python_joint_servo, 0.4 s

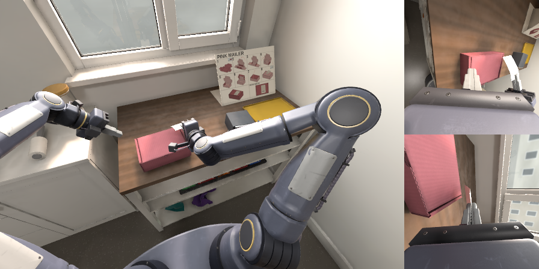R joints 27 26 59 131 45 -52 -156, 508 -95 911, 92 14 -36, 36 5 93, 0. L joints 12 29 15 76 8 67 1, 555 165 907, 13 -56 -81, 4 -82 57, 0. Torso joints 344. Base. Head -18 47. Camera 48 -25 1357, 65 -21 -73, -31 -95 0
right.servo_j([0.476, 0.461, 1.038, 2.285, 0.789, -0.906, -2.722])
right.gripper.move(0.000)
left.servo_j([0.208, 0.515, 0.263, 1.332, 0.134, 1.173, 0.025])
left.gripper.move(0.000)
torso.move(0.344)
base.move(0.000, 0.000, 0.000)
head.move(-0.314, 0.819)

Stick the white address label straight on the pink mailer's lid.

right.servo_j([0.111, 0.642, 0.987, 2.188, 0.960, -1.217, -2.756])
left.servo_j([0.208, 0.514, 0.264, 1.332, 0.135, 1.174, 0.025])
head.move(-0.311, 0.819)
